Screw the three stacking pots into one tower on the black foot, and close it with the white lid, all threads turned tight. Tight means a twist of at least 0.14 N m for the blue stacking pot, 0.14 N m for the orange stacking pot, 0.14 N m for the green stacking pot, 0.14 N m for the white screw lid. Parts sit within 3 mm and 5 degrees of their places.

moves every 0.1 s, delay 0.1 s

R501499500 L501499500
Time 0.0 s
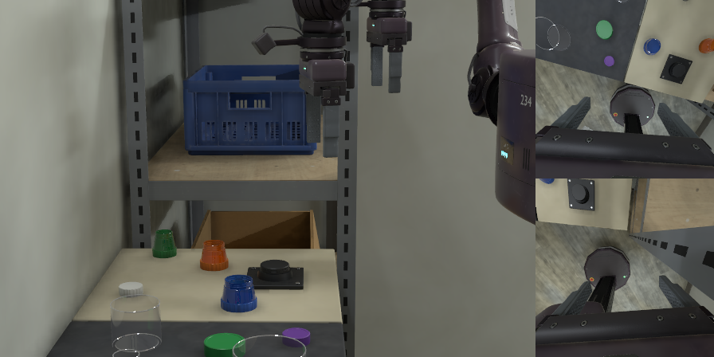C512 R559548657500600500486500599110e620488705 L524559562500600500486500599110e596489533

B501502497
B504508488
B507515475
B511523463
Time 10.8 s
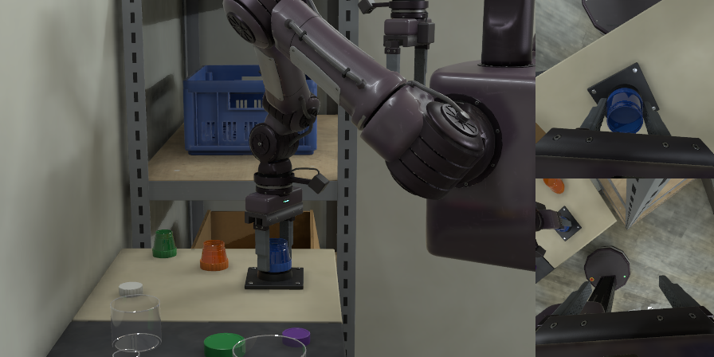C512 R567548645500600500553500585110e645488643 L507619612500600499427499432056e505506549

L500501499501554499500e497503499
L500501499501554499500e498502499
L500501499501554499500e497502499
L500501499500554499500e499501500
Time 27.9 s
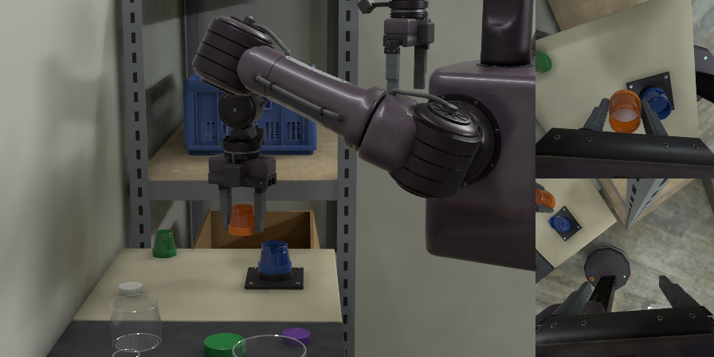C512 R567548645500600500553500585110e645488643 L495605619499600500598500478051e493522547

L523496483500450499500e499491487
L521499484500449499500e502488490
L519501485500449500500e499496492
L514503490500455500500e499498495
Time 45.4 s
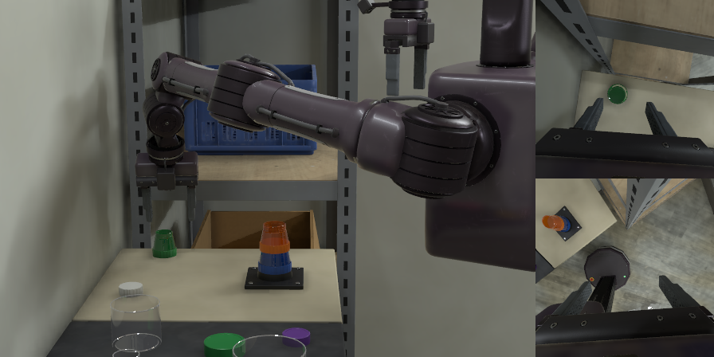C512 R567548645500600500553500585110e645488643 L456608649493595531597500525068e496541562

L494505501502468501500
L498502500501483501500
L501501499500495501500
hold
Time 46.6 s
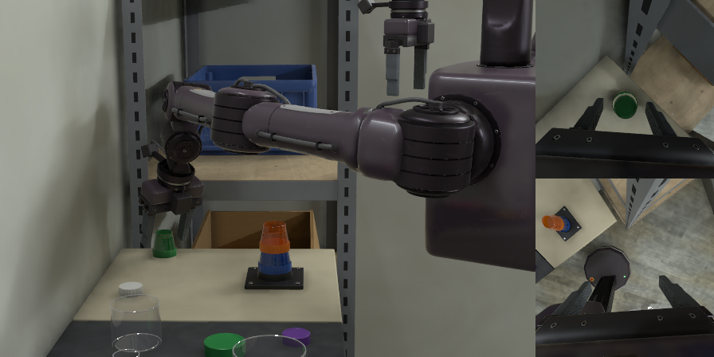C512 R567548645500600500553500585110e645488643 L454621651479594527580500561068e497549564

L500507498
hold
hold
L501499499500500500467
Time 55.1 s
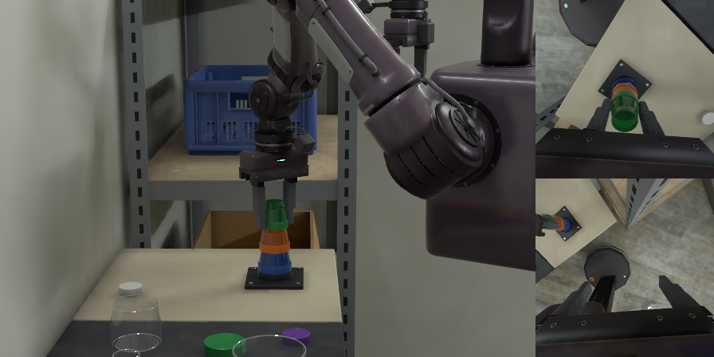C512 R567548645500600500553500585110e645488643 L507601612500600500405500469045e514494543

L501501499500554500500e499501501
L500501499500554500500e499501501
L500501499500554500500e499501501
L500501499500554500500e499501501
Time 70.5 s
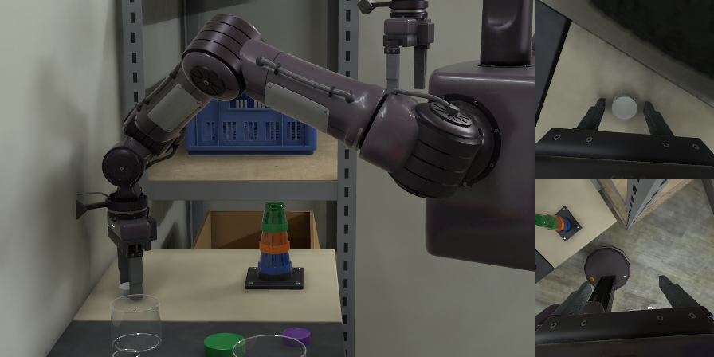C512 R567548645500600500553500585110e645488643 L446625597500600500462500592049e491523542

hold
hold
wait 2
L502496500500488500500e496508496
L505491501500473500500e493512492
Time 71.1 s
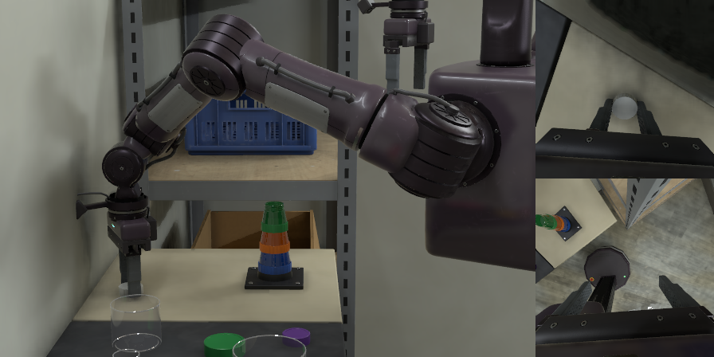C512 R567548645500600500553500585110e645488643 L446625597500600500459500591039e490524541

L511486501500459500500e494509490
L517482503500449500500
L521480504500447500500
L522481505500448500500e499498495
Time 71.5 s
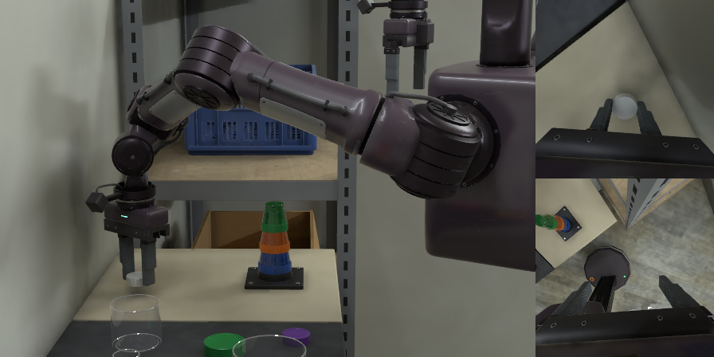C512 R567548645500600500553500585110e645488643 L452619598500600500412500547039e488526535

L523482505500446500500e500498497
L523482506500444499500e500499497
L523482505500445499500
L523483505500447500500e502495500
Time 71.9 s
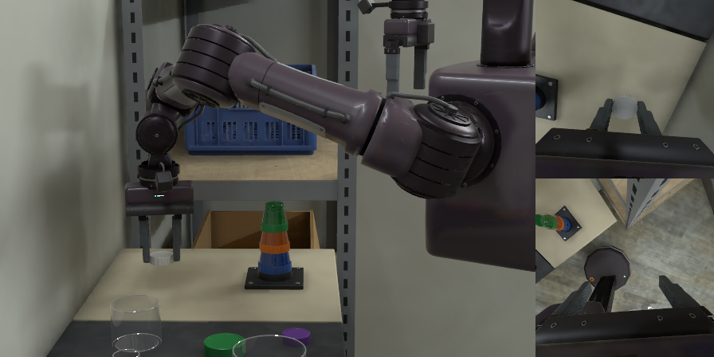C512 R567548645500600500553500585110e645488643 L462611601500600500406500466039e488525533

L523484505500449500500e505489503
L523483505500449500500e507485504
L524484505500448499500e508484504
L524484506500447499500e508485505
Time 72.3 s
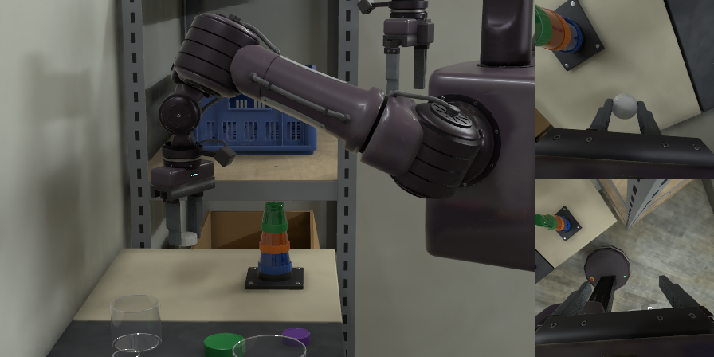C512 R567548645500600500553500585110e645488643 L472603604500600500458500409039e491519533

L524484506500446500500e507488505
L524485505500446500500e508488505
L524485505500446499500e509487505
L524485505500446499500e509487506
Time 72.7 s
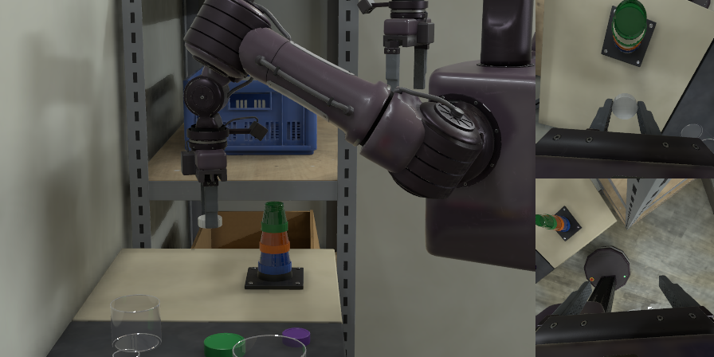C512 R567548645500600500553500585110e645488643 L482597606500600500538500408039e494513534

L525485506500446500500e508490506
L526486506500445500500e509489506
L525487505500446499500e511487506
L525488505500447499500e508492506
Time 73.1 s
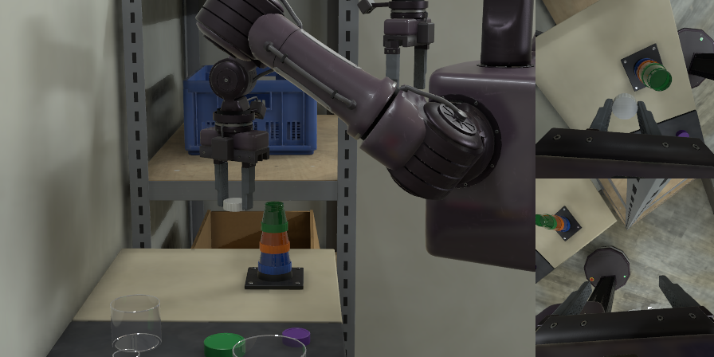C512 R567548645500600500553500585110e645488643 L493591609500600500594500466039e499507536

L525489505500448500500e507493507
L524493505500447500500e505496508
L522497505500447499500e505497507
L516502503500454499500e506495505
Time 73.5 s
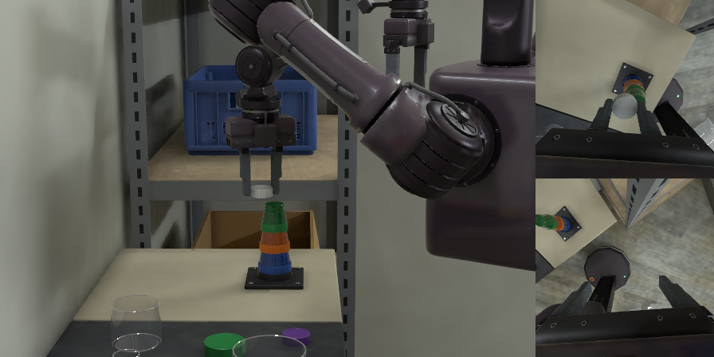C512 R567548645500600500553500585110e645488643 L504587612500600500589500545039e501505538

L508504501500463500500e503497503
L503503500501477500500
hold
hold
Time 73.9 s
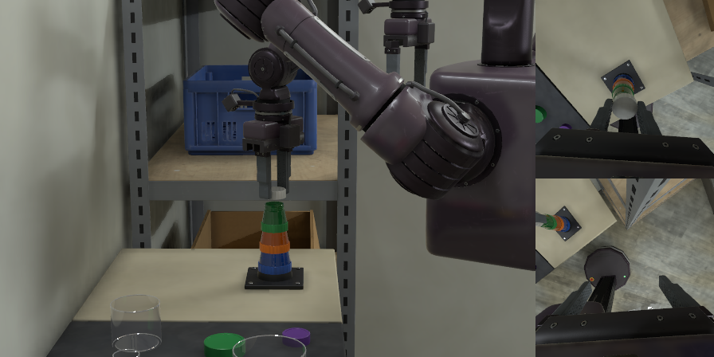C512 R567548645500600500553500585110e645488643 L507588613500600500560500580039e502504539

L500499498500500500500
hold
L501500497
L501501495
L500502495
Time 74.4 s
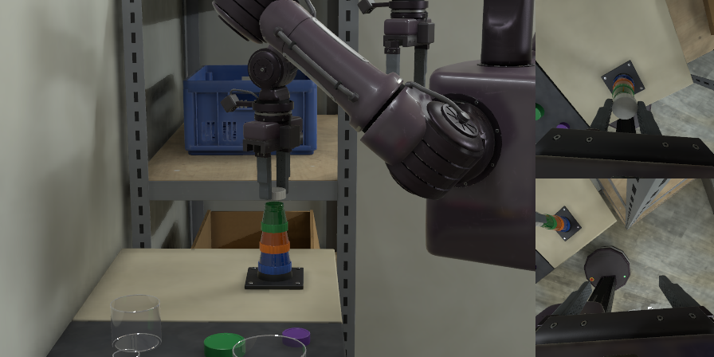C512 R567548645500600500553500585110e645488643 L507589613500600500560500580039e501505538

L500504497
L501505498
L501505499
L501505499
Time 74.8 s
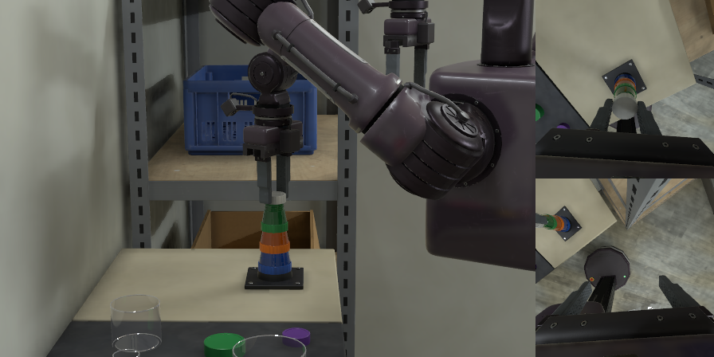C512 R567548645500600500553500585110e645488643 L507590612500600500560500580039e500506538

L501504499
L500502499
hold
hold
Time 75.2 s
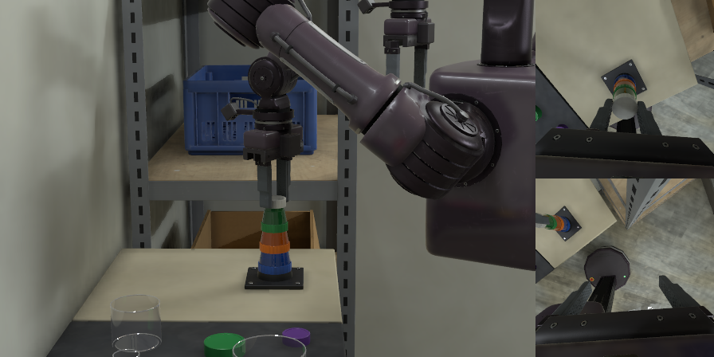C512 R568548645500600500553500585110e645488643 L507592612500600500560500580039e500506538

L500501498500515500500
L500501498500531500500e506493501
L501501498500543500500
L501501498500551500500
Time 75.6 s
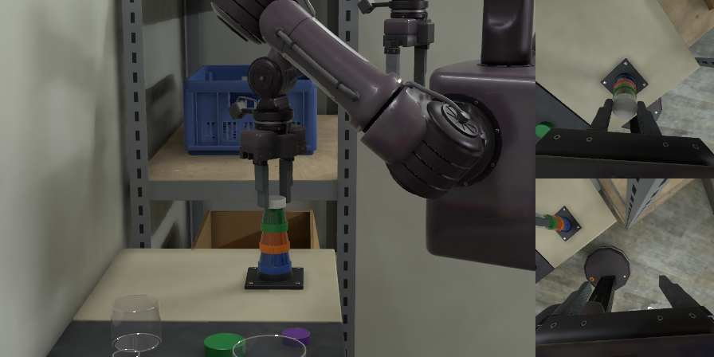C512 R567548645500600500553500585110e645488644 L507592612500600500586500550039e502504538

L500501498500554500500e511489502
L501501498500555500500
L501501498500555500500
L501501498500555500500e513489503
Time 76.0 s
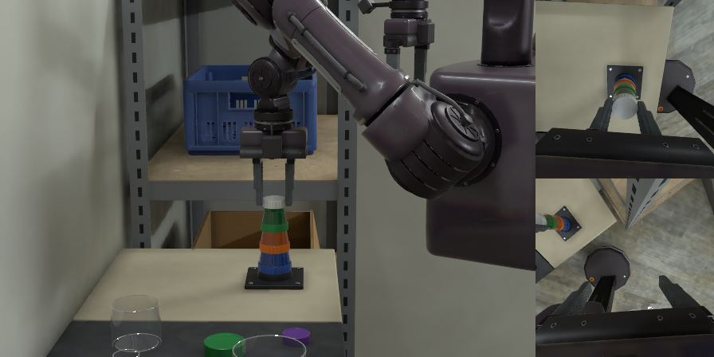C512 R567548645500600500553500585110e645488644 L507592612500600500596500470039e507499538

L501501498500555500500
L501501498500554500500
L501501498499554499500e515490504
L501501498499555499500
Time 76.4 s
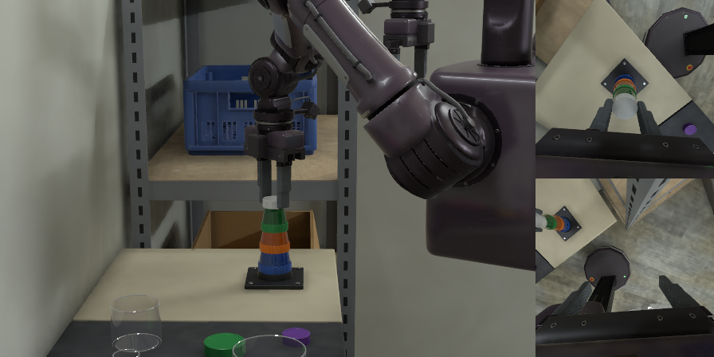C512 R567548645500600500553500585110e645488643 L507592612500600499543500410039e513494539

L501501498500555500500
L501501498500554500500e507496503
L501501498499554500500e500500502
L501501498499555500500e497502502
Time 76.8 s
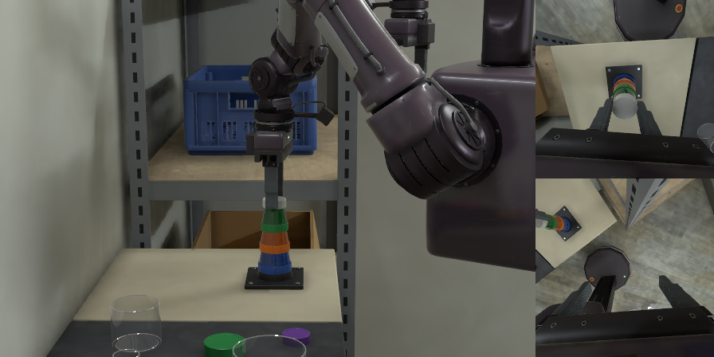C512 R567548645500600500553500585110e645488643 L507592612499600500462499408039e516492539

L501501498499555500500
L501501498500554500500e501500502
L500501497500554500500e496503501
L500501498499554500500e499501502
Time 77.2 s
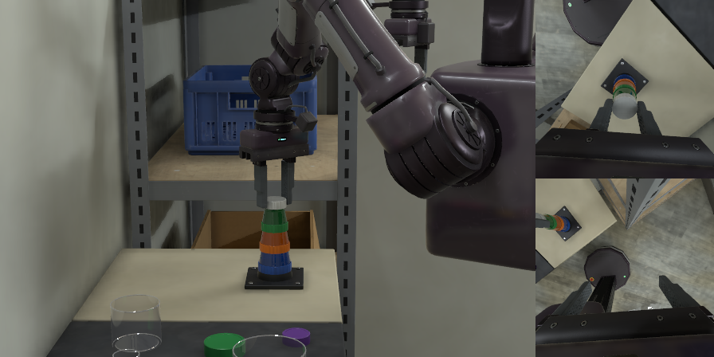C512 R568548645500600500553500585110e645488643 L507592612499600500406499466039e516491539

L500501498499554500500e500501502
L500501498500555500500e499502501
L500501498500554500500e499501501
L500501498500554500500e499501502
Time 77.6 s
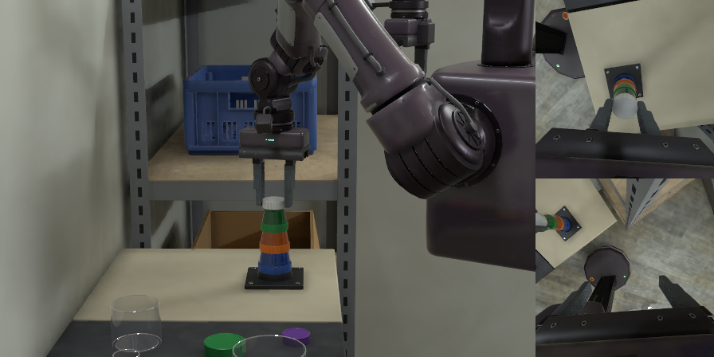C512 R568548645500600500553500585110e645488643 L507592612500600500411500546039e516491539

L500501498500554500500e499501502
L500501498500554500500e500501502
L500501498500554500500e499501502
L500501498500555500500
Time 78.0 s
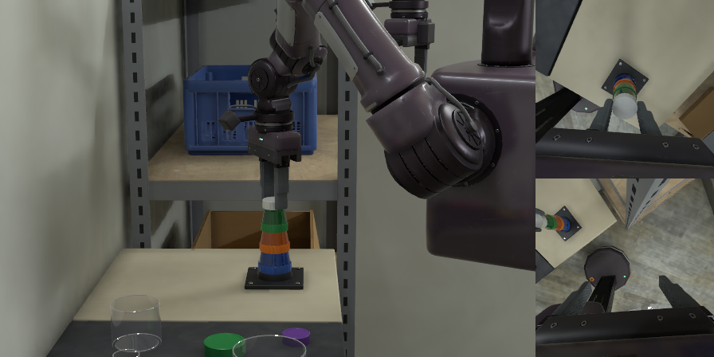C512 R568548645500600500553500585110e645488643 L507592612500600500474500597039e516491539

L500501498500555500500
L501501498500553501500
L501501498500546500500
L500501498500536500500e518493507
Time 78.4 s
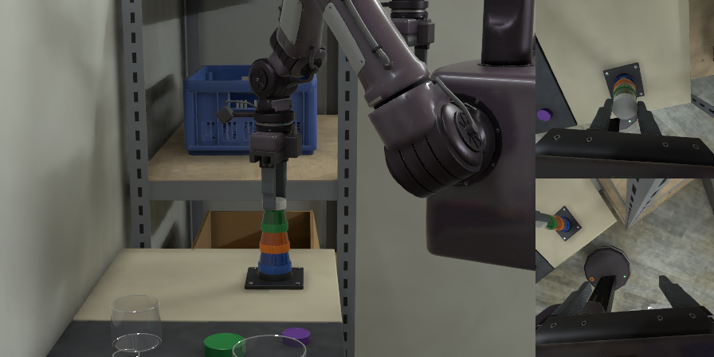C512 R568548645500600500553500585110e645488644 L507593612500600500550500587039e522488540

L500501498500521500500
L501501498500507500500e508498504
hold
hold
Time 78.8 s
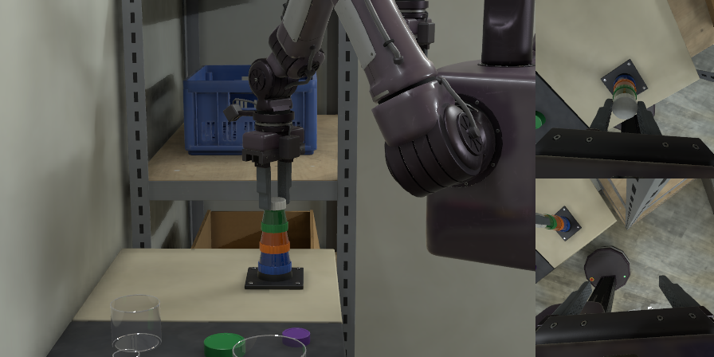C512 R567548645500600500553500585110e645488643 L507593612500600500565500576039e527486541

L500501498500500500510
hold
hold
hold
hold
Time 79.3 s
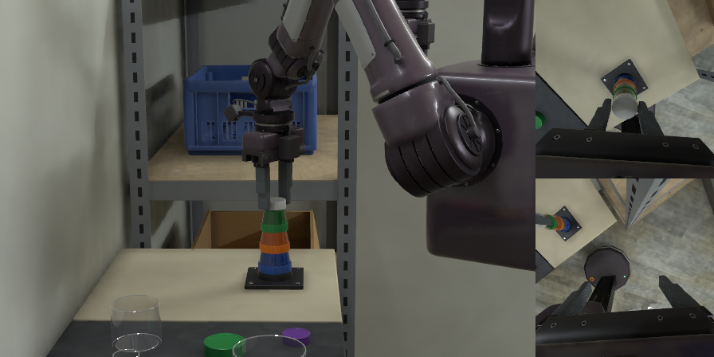C512 R567548645500600500553500585110e645488643 L507593612500600500565500576049e527486542

hold
L501499499500497500500
L501499499500485500500
L500499499500470500500
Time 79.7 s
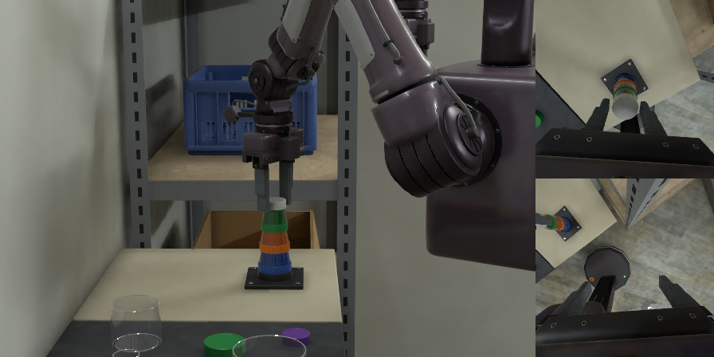C512 R568548645500600500553500585110e645488643 L507593612500600500557500582049e526487541

L500499499500458500500
L500499499501450500500e476512495
L500499499501447501500
L500500498500446500500
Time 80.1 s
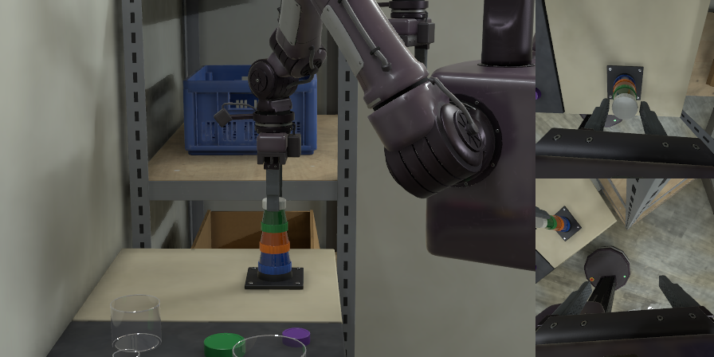C512 R567548645500600500553500585110e645488643 L507593612500600500489500599049e517491539

L501500499500446500500
L501499499500446500500
L500499499500446500500
L500499499500447500500
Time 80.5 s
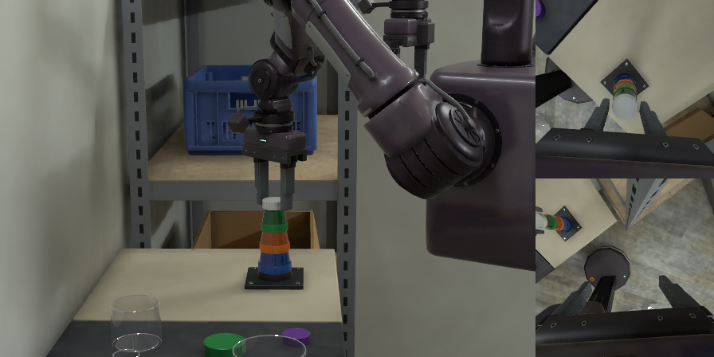C512 R567548645500600500553500585110e645488643 L507593612500600500419500558049e510496538

L501500498500446500500
L501500498500446500500
L500499499500446501500
L500499499500447501500e492509502
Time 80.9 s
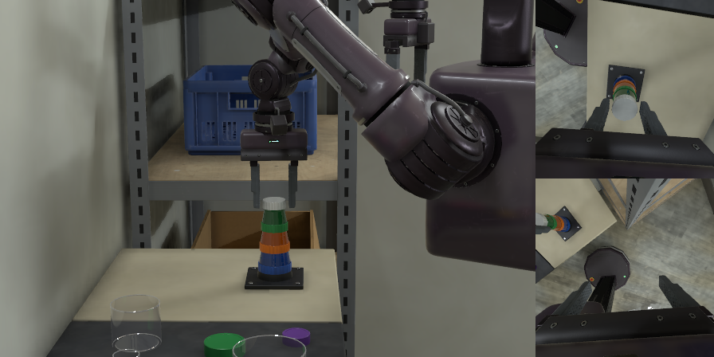C512 R567548645500600500553500585110e645488643 L507593612500600500402499479049e505501539

L501499499500447500500e496506502
L501499499500446500500
L501500499500446500500
L500500498500446500500e494507502
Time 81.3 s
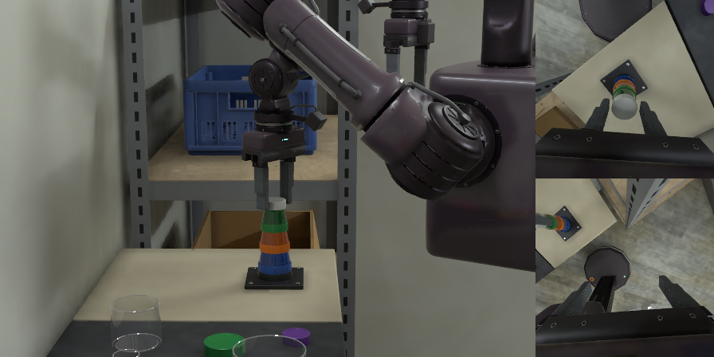C512 R568548645500600500553500585110e645488643 L507593612500600499449499414049e501505539

L500500498500446500500e501498501
L501499499500446501500e501498501
L502499499500446501500e501500501
L501499499500447500500e500501501
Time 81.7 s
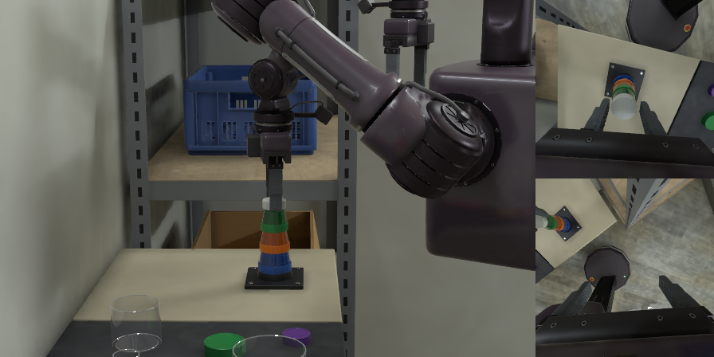C512 R568548645500600500553500585110e645488643 L507593612500600499529499404049e502505539

L500499499500446500500e500500500
L500499499500446500500e499501500
L501500499500446500500e500501500
L501500499500446500500e499501500
